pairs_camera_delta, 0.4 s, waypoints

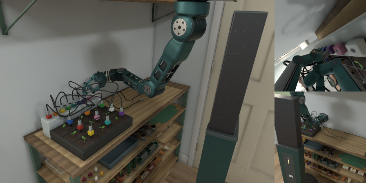R -301 11 1104, -68 69 -27, 73 64 -23, 10, tips 0 -3 148, -18 -11 99, -13 8 151. Base. Camera 1476, 3 -91 -41

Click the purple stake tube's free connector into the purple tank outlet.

position x=+1 y=+18 z=+4 rotation rx=-0.1 ry=+0.2 rz=-1.2 grip=+8 thumb thumb_x=+0 thumb_y=+23 thumb_z=-18 index index_x=+0 index_y=-1 index_z=+0 middle middle_x=+22 middle_y=-13 middle_z=-15 | base forward=+0 left=+0 turn_left=+0.0
